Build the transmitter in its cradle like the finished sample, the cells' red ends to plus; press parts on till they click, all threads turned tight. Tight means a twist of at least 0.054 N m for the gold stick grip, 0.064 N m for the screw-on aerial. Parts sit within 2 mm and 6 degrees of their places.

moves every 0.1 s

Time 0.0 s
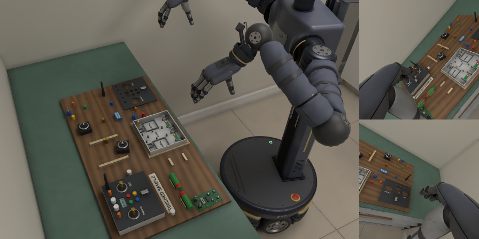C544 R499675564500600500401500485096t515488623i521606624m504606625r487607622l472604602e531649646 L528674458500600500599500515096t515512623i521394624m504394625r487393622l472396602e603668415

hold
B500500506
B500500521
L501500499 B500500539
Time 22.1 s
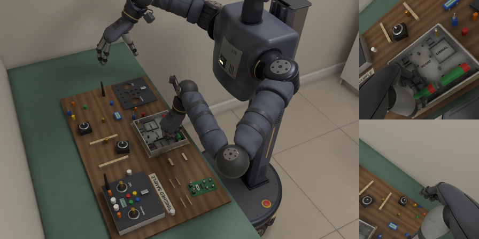C544 R450674505500600500411500455096t515488623i521606624m504606625r487607622l472604602e456649592 L499745484530593521585464538012t515464624i523438625m506438625r490457557l478459552e540697410

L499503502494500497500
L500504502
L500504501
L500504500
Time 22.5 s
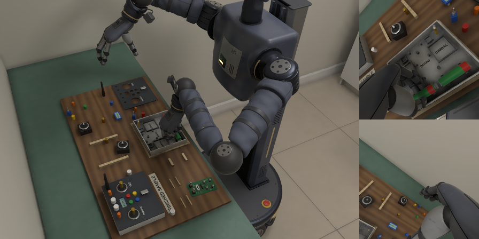C544 R450674505500600500411500455096t515488623i521606624m504606625r487607622l472604602e456649592 L499746485532593516584464540012t514465624i524439625m506438624r490457556l478458551e536697412

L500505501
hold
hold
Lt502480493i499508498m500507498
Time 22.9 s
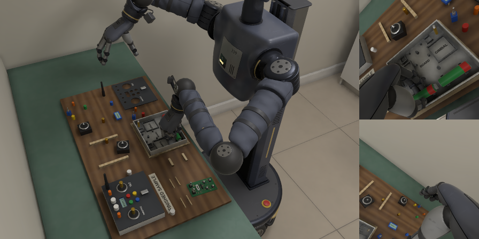C544 R450674505500600500411500455096t515488623i521606624m504606625r487607622l472604602e456649592 L499746485532593516584464540012t514466624i523439624m505439624r490457556l478458551e536697413

hold
Lt502485495i499506498m500505498
Lt500495499i499502499m500502499
Lt500501500i500499500m500499500
L501502500t500502500i500498500m500498500
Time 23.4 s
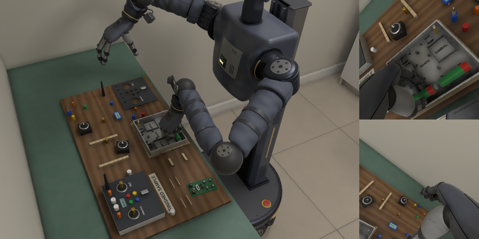C544 R450675505500600500411500455096t515488623i521606624m504606625r487607622l472604602e456649592 L498747485532593516584464540014t514467624i523438624m506438625r490457556l478458551e536697413

Lt500503500i500497500m500497500
L501502501i500498500
Li500499500m500500499
Li500502500m500501500
Lt501503501
Lt501504501
hold
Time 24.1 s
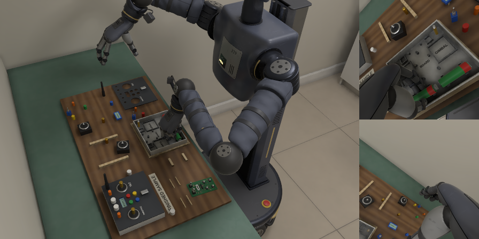C544 R450675505500600500411500455096t515488623i521606624m504606625r487607622l472604602e456649592 L498747485532593516584464540015t514467624i523438624m506436624r490457556l478458551e536697413

L500500500
L500497500t501505501
L500487500e497490499
L500478498500501501500
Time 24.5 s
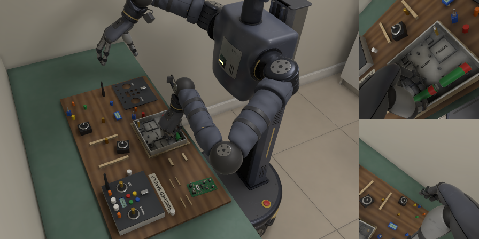C544 R450675505500600500411500455096t515488623i521606624m504606625r487607622l472604602e456649592 L498744485532593516584464540018t514470624i523438624m506436624r490457556l478458551e536695412

L500476487499505503500t500503500i500499500r500501501l500501501
L500478473498510505500t500501500i500498501m500499501r500502504l500500503
L499480459497515508500i500497501m500498501r500501504l500501504
L499480450497518510500r500501507l501502506
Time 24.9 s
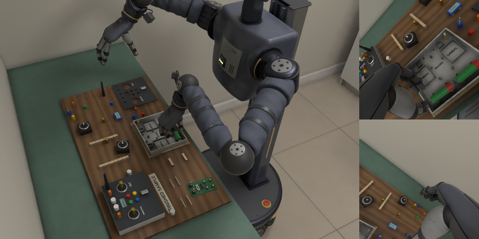C544 R450675505500600500411500455096t515488623i521606624m504606625r487607622l472604602e456649592 L498734474527596509592472529022t514473624i523436625m506436625r490459559l477458553e545688404

L500481446497519511500i500498500m501499500r500501505
L500481445498520512500r500501505l501501502
L500481446499520512500l500500502
L500482447500519512500
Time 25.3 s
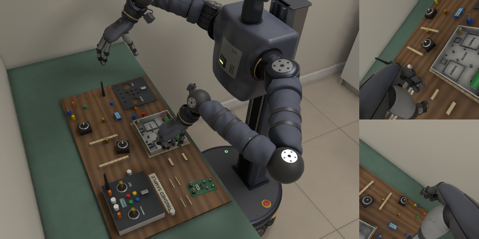C544 R450674505500600500411500455096t515488623i521606624m504606625r487607622l472604602e456649592 L497726450511599501599489501023t514473624i523434625m507435625r490460565l478460558e575682394

L500485456500515510500
L500489468500511507500l501500501
L499495484500506503500
L499499495500502501500
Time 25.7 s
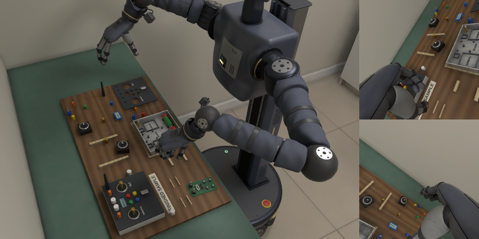C544 R450674505500600500411500455096t515488623i521606624m504606625r487607622l472604602e456649592 L497721435500600500599500484023t514473624i523434625m507435625r490460566l479460559e592679394

hold
hold
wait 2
L500500501
L501500502
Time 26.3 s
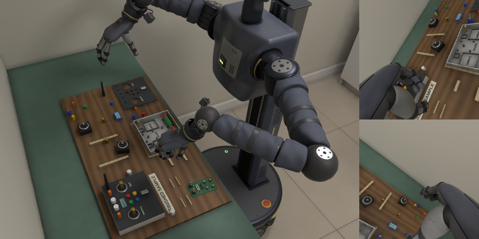C544 R450674505500600500411500455096t515488623i521606624m504606625r487607622l472604602e456649592 L497721435500600500599500484023t514473624i523434625m507435625r490460566l479460559e592679394

hold
L500500500
hold
hold
hold
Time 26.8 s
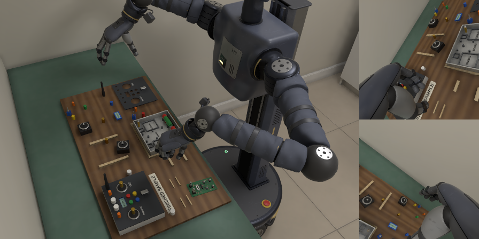C544 R450675505500600500411500455096t515488623i521606624m504606625r487607622l472604602e456649592 L497721435500600500599500484023t514473624i523434625m507435625r490460566l479460559e592679394

R502502499499500498500
R505505496498501496500
R507508494496502493500e500501500
R511511491495503489500e501498502
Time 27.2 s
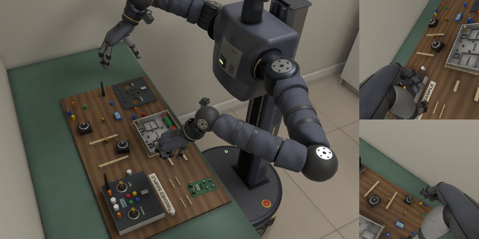C544 R452677503506600497410504456096t515488623i521606624m504606625r487607622l472604602e455650592 L497721435500600500599500484023t514473624i523434625m507435625r490460566l479460559e592679394

R514513490494504486500e500501502
R518514487492505482500e500502501 Le501496501
R521516486491507478500e500502502
R523515484490510475500e500502502 L500500500
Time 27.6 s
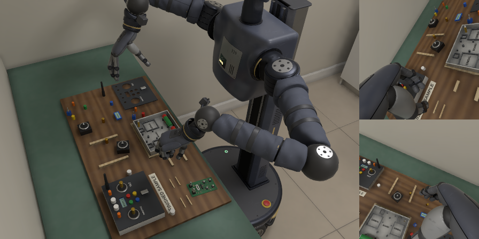C544 R463684496536592483411528464096t515488623i521606624m504606625r487607622l472604602e456650592 L497721435500600500599500484023t514473624i523434625m507435625r490460566l479460559e592678394

R526514483490513472500e499504502
R527512482491516468500e499503502
R526508481491520464500e500502502
R524503480492524460500e500504503
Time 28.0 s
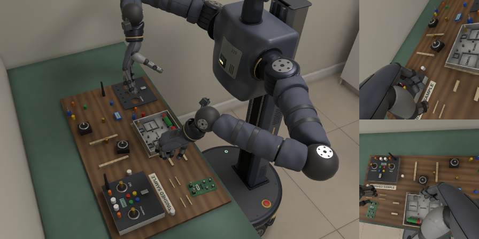C544 R475687487567561457427566480096t515488623i521606624m504606625r487607622l472604602e455651593 L497722435500600500599500484023t514473624i523434625m507435625r490460566l479460559e592678394

R520499478493527457500e499506503
R515493476494530453500e499505503
R509485474494532450500e499506503
R502476473494533449500e499507503
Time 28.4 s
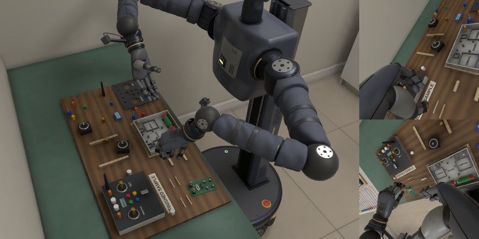C544 R481680474563505422484599494096t515488623i521606624m504606625r487607622l472604602e455653594 L497722435500600500599500484023t514473624i523434625m507435625r490460566l479460559e592678394

R497469474493532449500e499507503
R493463477492530449500e499507503
R488462482492528448500e499508503
R482464487493527446500
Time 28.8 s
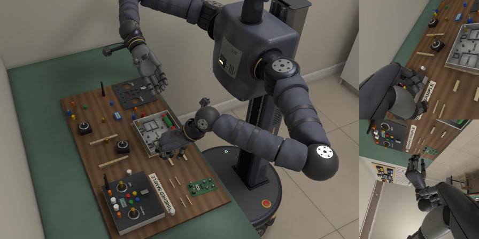C544 R475663464509467406553581476096t515488623i521606624m504606625r487607622l472604602e454656595 L497722435500600500599500484023t514473624i523434625m507435625r490460566l479460559e592678394

R475470491494526445500
R471478496494525444500
R468488501495524443500
R466498505496524443500
